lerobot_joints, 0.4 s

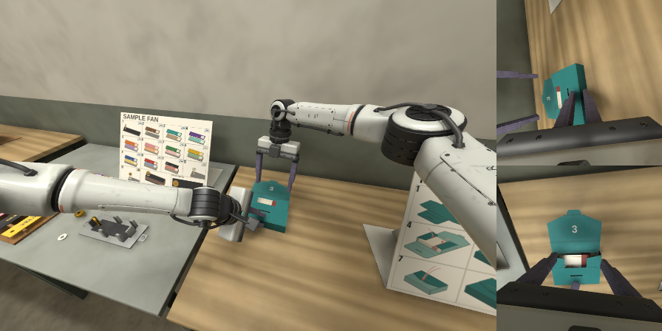R joints 98 24 -109 54 -67 88 67, 571 -209 87, -15 8 -99, -64 -76 4, 108. L joints 98 11 -118 100 -118 29 -17, 467 -130 39, 29 -57 -77, -70 42 -58, 20. Torso joints 367. Base. Camera 154 -19 501, 78 -18 -59, -22 -97 0
{"right_j1.pos": 98.3, "right_j2.pos": 24.4, "right_j3.pos": -108.7, "right_j4.pos": 54.5, "right_j5.pos": -66.8, "right_j6.pos": 87.8, "right_j7.pos": 67.5, "right_grip.pos": 84, "left_j1.pos": 97.9, "left_j2.pos": 10.9, "left_j3.pos": -118.0, "left_j4.pos": 100.2, "left_j5.pos": -118.2, "left_j6.pos": 28.9, "left_j7.pos": -17.3, "left_grip.pos": 16, "t1.pos": 366.8, "forward.pos": 0.0, "left.pos": 0.0, "turn_left.pos": 0.0}

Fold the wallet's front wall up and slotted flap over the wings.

{"right_j1.pos": 100.7, "right_j2.pos": 24.8, "right_j3.pos": -112.5, "right_j4.pos": 53.5, "right_j5.pos": -68.0, "right_j6.pos": 85.4, "right_j7.pos": 77.2, "right_grip.pos": 84, "left_j1.pos": 97.6, "left_j2.pos": 10.5, "left_j3.pos": -118.2, "left_j4.pos": 99.6, "left_j5.pos": -117.8, "left_j6.pos": 28.9, "left_j7.pos": -17.4, "left_grip.pos": 16, "t1.pos": 367.2, "forward.pos": 0.0, "left.pos": -0.1, "turn_left.pos": 0.0}
